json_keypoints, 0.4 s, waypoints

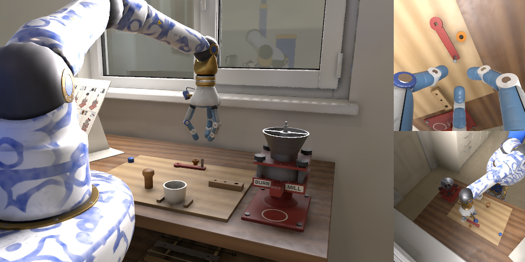R 630 -14 116, -1 0 -100, 58 -81 0, 31, tips 0 -27 146, 19 11 146, -18 11 146. Camera -244 -387 352, 89 41 -23, 42 -91 0
{"arm": {"points": [631.6, -13.1, 235.7, 615.7, 6.9, 115.8, 645.1, -34.2, 115.6], "thumb": [0.0, -27.1, 146.0], "index": [18.6, 10.8, 145.9], "middle": [-18.5, 10.7, 145.9]}}

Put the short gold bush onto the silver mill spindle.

{"arm": {"points": [652.3, 28.1, 189.1, 633.8, 46.0, 69.1, 671.1, 10.2, 69.1], "thumb": [0.0, -23.9, 146.5], "index": [20.5, 12.0, 146.7], "middle": [-20.4, 11.9, 146.7]}}
